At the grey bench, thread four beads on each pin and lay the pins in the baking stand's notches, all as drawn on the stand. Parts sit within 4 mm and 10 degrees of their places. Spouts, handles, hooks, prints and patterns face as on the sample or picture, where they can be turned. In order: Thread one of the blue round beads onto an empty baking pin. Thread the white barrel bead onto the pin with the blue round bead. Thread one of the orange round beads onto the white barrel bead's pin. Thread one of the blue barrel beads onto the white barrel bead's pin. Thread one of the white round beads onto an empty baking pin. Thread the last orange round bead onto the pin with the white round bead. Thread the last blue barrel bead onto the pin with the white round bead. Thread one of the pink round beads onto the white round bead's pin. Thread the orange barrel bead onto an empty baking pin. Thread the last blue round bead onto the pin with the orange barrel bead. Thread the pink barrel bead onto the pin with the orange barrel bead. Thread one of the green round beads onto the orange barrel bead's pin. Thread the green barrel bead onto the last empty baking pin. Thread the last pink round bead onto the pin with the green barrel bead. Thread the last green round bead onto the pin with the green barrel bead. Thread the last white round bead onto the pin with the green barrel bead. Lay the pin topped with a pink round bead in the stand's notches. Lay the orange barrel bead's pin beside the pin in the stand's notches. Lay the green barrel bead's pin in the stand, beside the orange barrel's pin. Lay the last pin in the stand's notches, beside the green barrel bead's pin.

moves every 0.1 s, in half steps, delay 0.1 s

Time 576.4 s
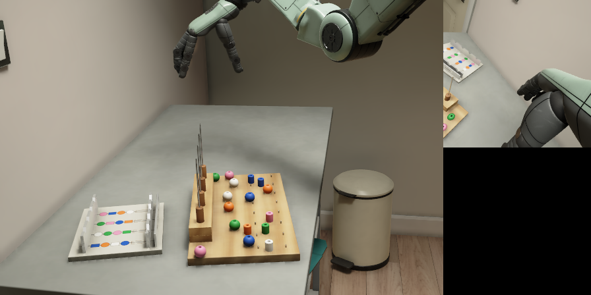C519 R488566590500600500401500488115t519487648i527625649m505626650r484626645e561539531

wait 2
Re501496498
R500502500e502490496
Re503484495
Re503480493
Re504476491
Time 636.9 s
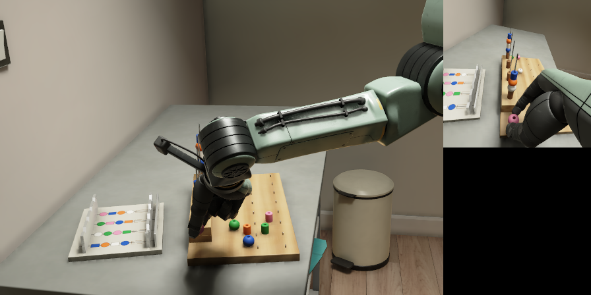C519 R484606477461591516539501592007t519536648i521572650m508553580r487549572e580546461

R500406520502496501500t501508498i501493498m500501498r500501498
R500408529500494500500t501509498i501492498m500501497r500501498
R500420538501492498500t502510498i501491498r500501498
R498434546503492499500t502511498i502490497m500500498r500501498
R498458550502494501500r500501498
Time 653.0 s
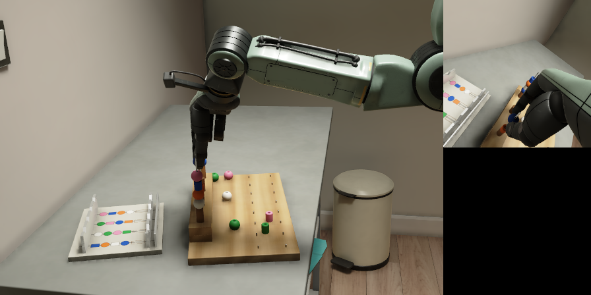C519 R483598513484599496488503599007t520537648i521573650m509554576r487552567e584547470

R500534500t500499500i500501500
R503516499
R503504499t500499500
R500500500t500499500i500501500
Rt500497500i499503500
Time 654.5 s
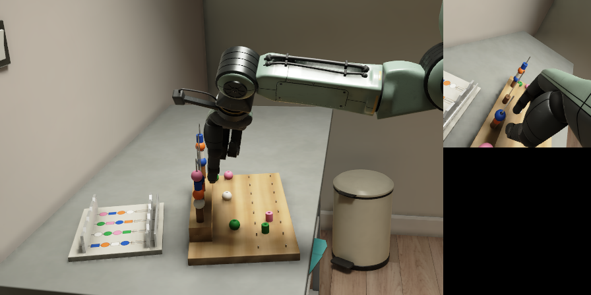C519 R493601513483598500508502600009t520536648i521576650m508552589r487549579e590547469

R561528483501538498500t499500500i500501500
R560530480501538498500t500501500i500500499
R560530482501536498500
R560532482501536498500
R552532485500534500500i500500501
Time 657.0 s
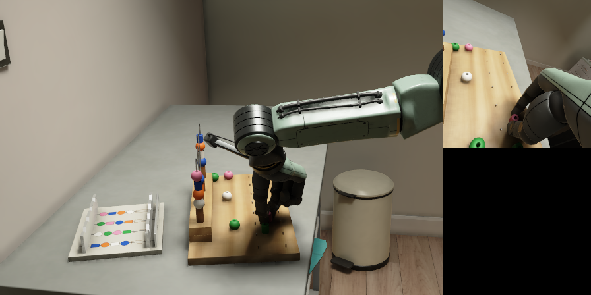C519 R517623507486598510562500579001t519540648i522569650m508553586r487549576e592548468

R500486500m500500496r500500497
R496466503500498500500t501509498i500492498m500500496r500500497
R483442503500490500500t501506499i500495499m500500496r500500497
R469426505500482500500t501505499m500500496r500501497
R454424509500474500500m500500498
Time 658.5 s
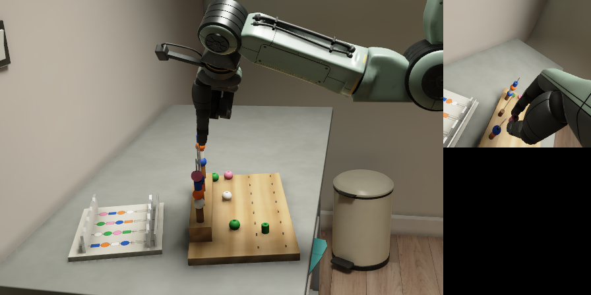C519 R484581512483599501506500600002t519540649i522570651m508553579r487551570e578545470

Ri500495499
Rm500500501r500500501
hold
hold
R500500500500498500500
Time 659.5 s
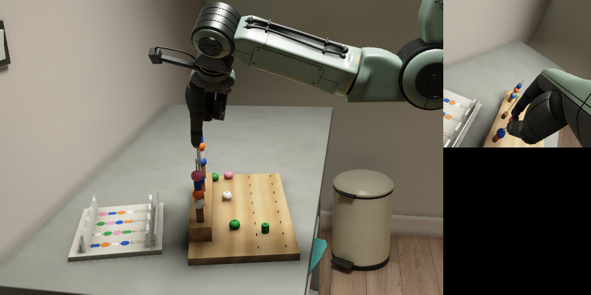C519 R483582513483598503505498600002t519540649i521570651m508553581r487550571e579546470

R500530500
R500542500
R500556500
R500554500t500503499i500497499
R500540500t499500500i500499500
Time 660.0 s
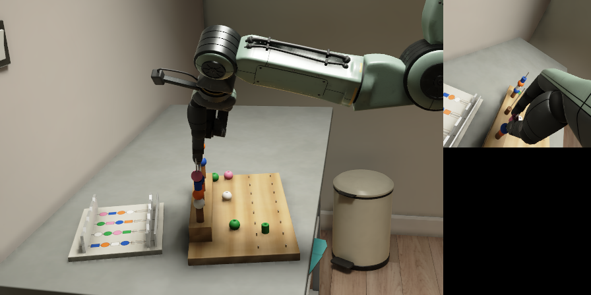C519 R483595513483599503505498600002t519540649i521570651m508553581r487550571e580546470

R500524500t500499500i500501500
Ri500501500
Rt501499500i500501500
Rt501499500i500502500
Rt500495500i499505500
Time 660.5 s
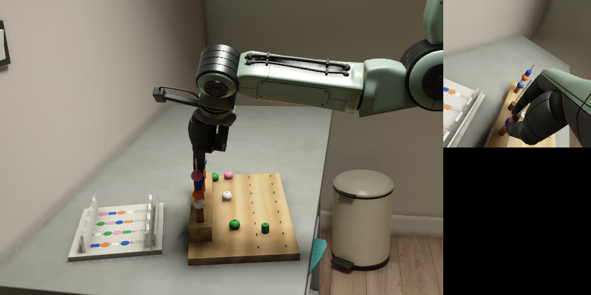C519 R483598513483598503505498600005t519538649i521571651m508553581r487550571e581546470

Rt500494500i499507499m500499504r500499504
Rt500496500i499505499m500498505r500499506
Rt501500500r500499506
R509498500500504500500m500499504r500499504
R525492499501510503500t501499500i500503500m500500503r500499503
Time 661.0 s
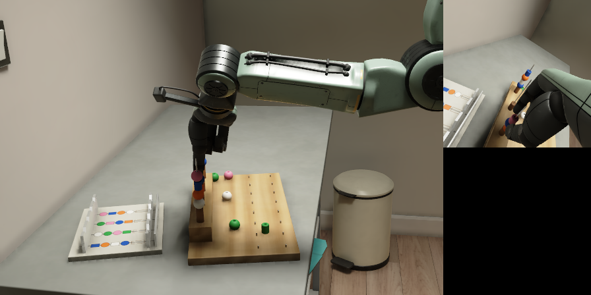C519 R483598513483598503505498600011t519534649i521577650m508551586r487549577e581546470

R541490493502518505500t500498500r500500502
R558496485501526507500m500501502
R560514475502532510500
R547540462502536510500
R529562454500536509500
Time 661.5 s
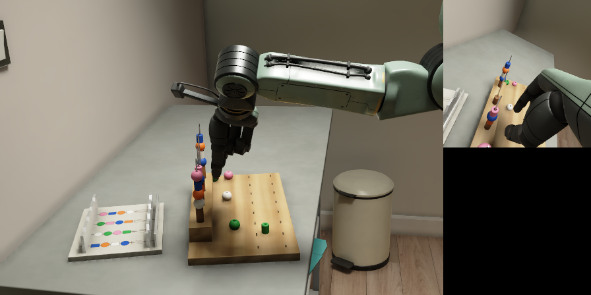C519 R496599509477597509528498596014t520532649i521580650m508552589r487549580e590547468

R516574452501536507500
R510570460501530507500
R504554478500522504500
R503534493499512502500
R501514498499504502500
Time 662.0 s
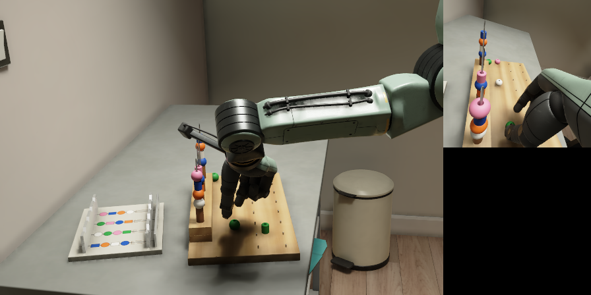C519 R499616500474595517553499585015t520532649i521580650m508552589r487549580e585547466

hold
R500500500498500499500
hold
R500502500
R500508500
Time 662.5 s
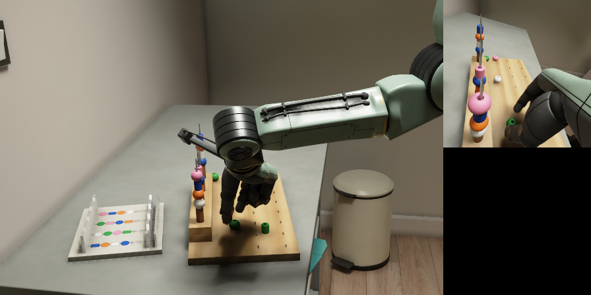C519 R499617500474595517554500584015t520532649i521580650m508552589r487549580e585547466

R502516501
R501522503
R501522503498502499500t500505500i500497500
R502518501t500506500i500495500
R502514501t500506500
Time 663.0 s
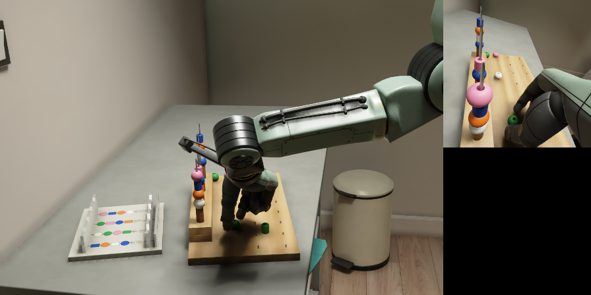C519 R500622500475595516555500584012t520534649i521579650m508552589r487549580e584547466

Rt500505500i501495500
Rt500505500i500495500
Rt500503499i500498499
Rt500507498i500495498m500500498r500500498
Rt501510496i502491497m500500496r500500496
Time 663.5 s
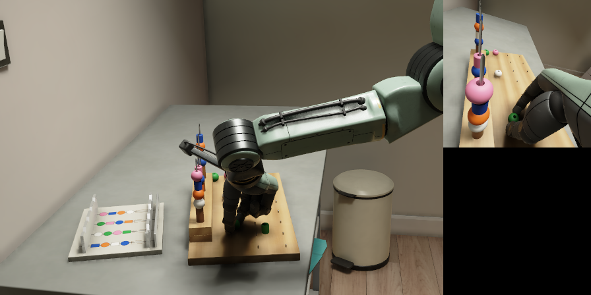C519 R500623500474595516555501584007t519538649i521575650m508552589r487549580e584547466

Rt501511497
R501494503t501511497i501491498m500500496r500500496
R501478503m500500496r500500497
R494452504500496500500t500507498i500494498m500500496r500500497
R486426511500490500500t500504499i500496499m500500496r500500497
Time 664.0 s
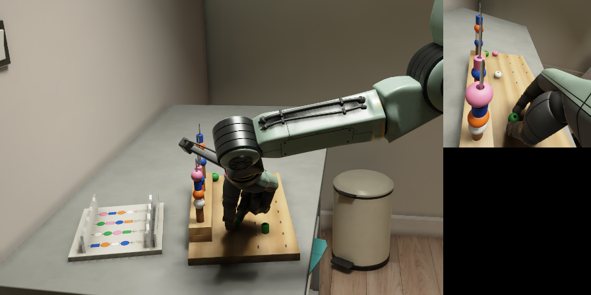C519 R499618500474595516554501584005t520539649i521575650m508552583r487549574e585547466

R478410518502484501500t500505499m500500497r500501497
R468404525502478501500t501506499i501495499m500501498
R462406529500474500500t501507498i501493498m500501498r500501498
R461406530500472500500t501508498i501492498m500501498r500501498
R464412529502474501500t501509497i501491497m500501497
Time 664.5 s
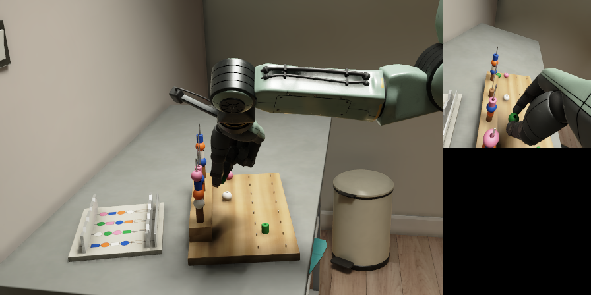C519 R492595506472595510537501593006t519539649i521575650m508553579r487550570e586547468

R468426525502478501500t501510497i502490497r500501498
R470450521500484500500t501509498i501492498r499501498
R474480518t501508498i501494498m500500499
R480498515502498501500t501507499i501495499
R490504506t500504499i500496499m500500501r500500501
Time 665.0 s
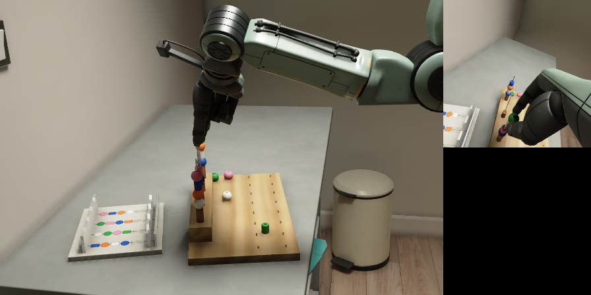C519 R484581512471595506523501597006t520539649i521575650m509554576r486551567e581546469

Rm500499503r501499503
hold
Rm500499503r500499503
hold
hold
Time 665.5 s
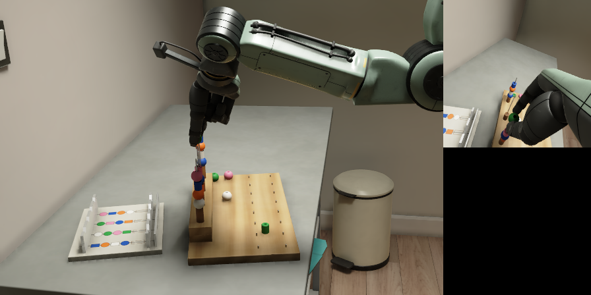C519 R483581513470595507523500597006t519539649i521575650m509553579r486550571e581546469

R500504500497500501500
R502506501
R502510501
R501518498498500499500
R501534498
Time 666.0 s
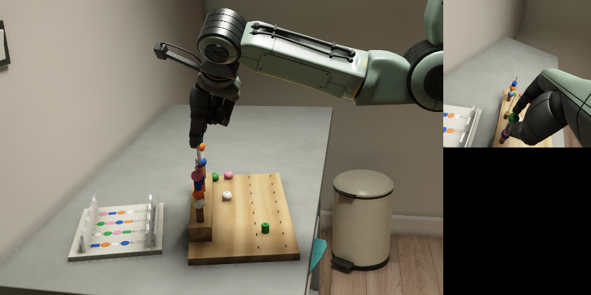C519 R483583513470595505523502597006t519539649i521575650m509553580r486550571e581546469

R500546500t501504499i501496499
R500544500t500501500i500499500
R500532500t500499500i500501500
R500518500
Rt500499500i500501500
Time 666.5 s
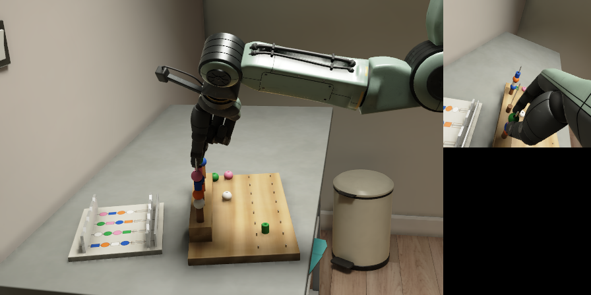C519 R483593512470595505523502597008t519538649i521576650m509553580r486550571e582546469

Rt500499500i500501500
Rt500497500i499503500
Rt500496500i499504500
Rt500495500m500500503r500499503
Ri500501500m500498504r500499505
Rt500502500i500498500m499500509r500499508
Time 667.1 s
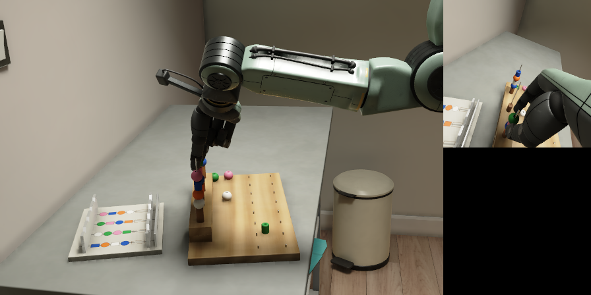C519 R483593512470595505523502597015t519533649i520581650m509552581r486549573e582546469

R512496499i500498500
R525490494500500496500t501507499i501495499m499501504r500500502
R543496485498500490500t500502500i500497500m500501502r500500501
R557510474498500486500t500503499i500496499m500500501
R561530465497500483500t500498500i500501500
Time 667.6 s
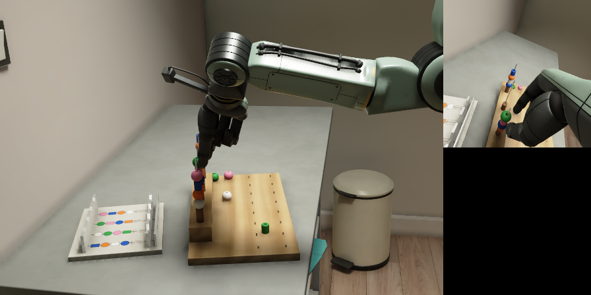C519 R492593509476597504523502597008t520537649i521576650m508552589r486549580e588547468

R561548460497500483500i500501500
R560558458497500483500i500501501
R560560458496500480500
R554558461495500482500
R545554466496500485500
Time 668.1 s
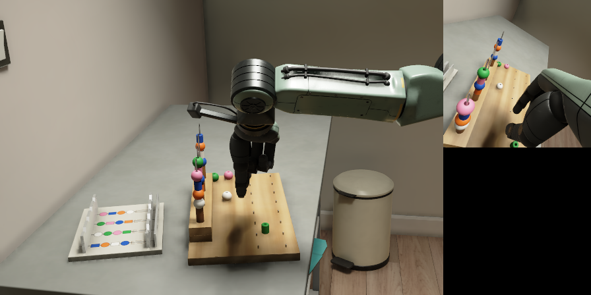C519 R509609498493600501523501597010t520535648i521577651m508552590r486549580e596548467

R530546479497500488500
R513538491498500490500
R503522499
R500508500
hold
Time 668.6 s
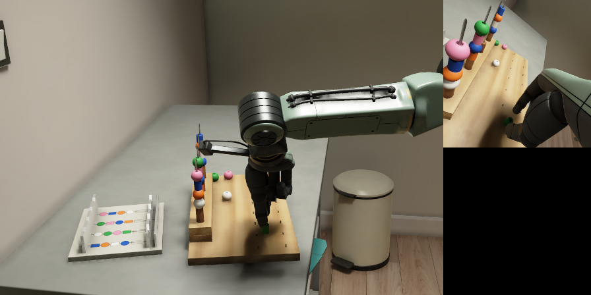C519 R514617495500600500523500597010t520535648i521577651m508552590r486549580e596548467

hold
R499504502
R499512502
R501520503498498499500
R501524503t500501500i500497499
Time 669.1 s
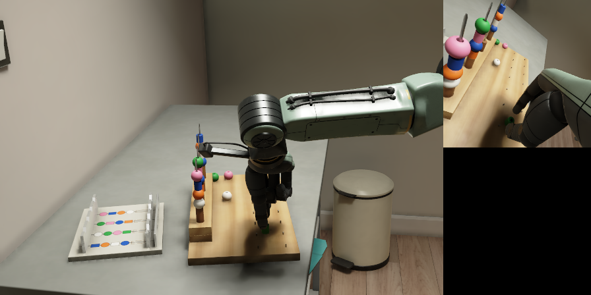C519 R514619495500600500523500597010t520535648i521577651m508552590r486549580e596548467

R502520501t500504500i501494500
R502514501
Rt500504500i500495500
R500502500t500504500i500494500
R500502500t500501500i500496500
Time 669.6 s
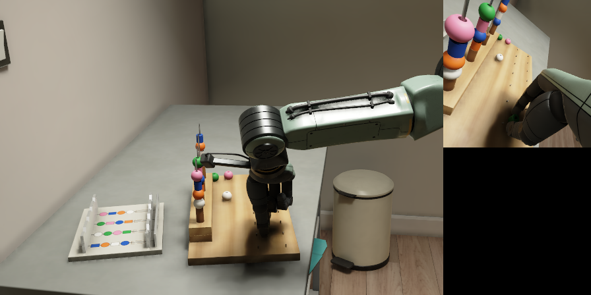C519 R514623495500600499522501597003t520539649i521571651m508552590r486549580e596548467

R500502500501500498500t500502499i501496498m500500499r500500499
R500502500t500507498i501493497m500500497r500500497
Rt501510497i502491496m500499496r500500496
R500498500t501510497m500500496
R500480500i501491497m500500496r500500497
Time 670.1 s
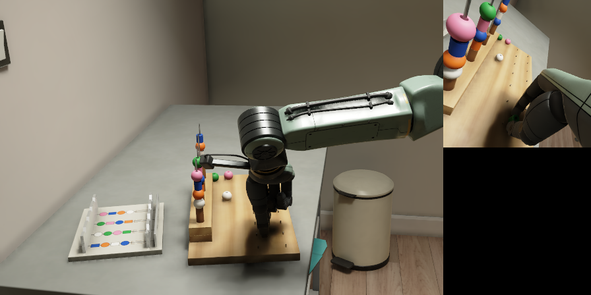C519 R514623495501600500522500597001t519540648i522569650m508552586r486549576e595548467

R496460505500498500500m500500496r500500497
R482440520500492500500m500500496r500500497
R467426537500486500500m500500496r500501497
R451424552500480500500m500500496r500501497
R445428560500476500500
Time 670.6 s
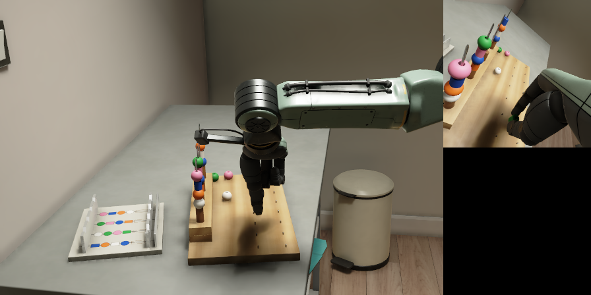C519 R509608501500600499515501599001t519540648i522569650m508552581r486549572e593548467

R441430563502476501500m500500497r500501497
R441432563502476501500
R441432563502476501500m500501498r500501497
R444434562502476501500
R448438557502478501500
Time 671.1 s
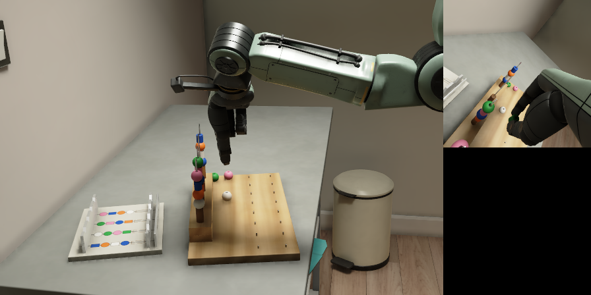C519 R493589519501600499491501600001t519540648i522569650m508553577r486551568e581546472

R454448551500482500500
R463474540500488500500
R473498529
R486504516501498503500
hold
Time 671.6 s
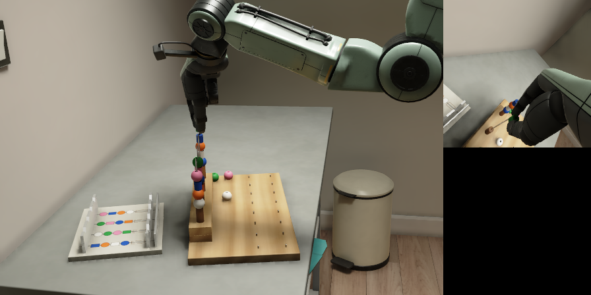C519 R482581530501600499479501598002t519540648i522569650m508553577r486551567e572543476

R501500498
hold
hold
hold
R502506501503500499500
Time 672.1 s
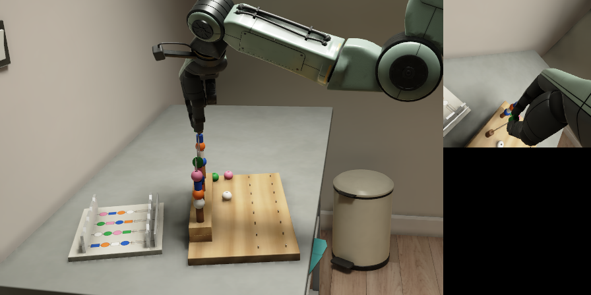C519 R482581530500600499479501598002t519540648i522569650m508553577r486551567e572544476

R503512504
R502518501
R502520501
R500522500501500503500
R502524501499500506500
